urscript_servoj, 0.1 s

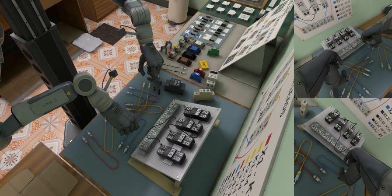R joints 46 51 -101 109 16 -75 64, 456 -87 73, 2 1 -100, 100 9 2, 7, tips 18 31 106, 18 62 108, 6 44 74, -10 40 66, -22 40 59. L joints 79 42 -99 122 43 -65 32, 405 111 131, -6 -34 -94, -97 25 -3, 9, tips 17 -30 106, 17 -65 108, 6 -43 74, -10 -40 66, -21 -39 60. Torso joints 614. Base. Camera 746 -315 734, -37 46 -80, 82 58 -5
servoj([0.7975, 0.8879, -1.7611, 1.9030, 0.2812, -1.3173, 1.1221]) # right
rq_move(237) # right
set_thumb([0.018, 0.031, 0.106]) # right
set_index([0.018, 0.062, 0.108]) # right
set_middle([0.006, 0.044, 0.074]) # right
set_ring([-0.010, 0.040, 0.066]) # right
set_little([-0.022, 0.040, 0.059]) # right
servoj([1.3704, 0.7347, -1.7234, 2.1285, 0.7479, -1.1283, 0.5557]) # left
rq_move(231) # left
set_thumb([0.017, -0.030, 0.106]) # left
set_index([0.017, -0.065, 0.108]) # left
set_middle([0.006, -0.043, 0.074]) # left
set_ring([-0.010, -0.040, 0.066]) # left
set_little([-0.021, -0.039, 0.060]) # left
set_torso([0.614])
set_base([0.000, 0.000, 0.0000])

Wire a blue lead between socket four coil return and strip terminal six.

servoj([0.7824, 0.8793, -1.7704, 1.8961, 0.2736, -1.3337, 1.1412]) # right
set_index([0.018, 0.062, 0.107]) # right
set_middle([0.006, 0.043, 0.074]) # right
set_little([-0.021, 0.040, 0.059]) # right
servoj([1.3727, 0.7466, -1.7160, 2.1307, 0.7927, -1.1473, 0.5492]) # left
rq_move(230) # left
set_thumb([0.018, -0.030, 0.107]) # left
set_base([0.000, 0.000, -0.0002])
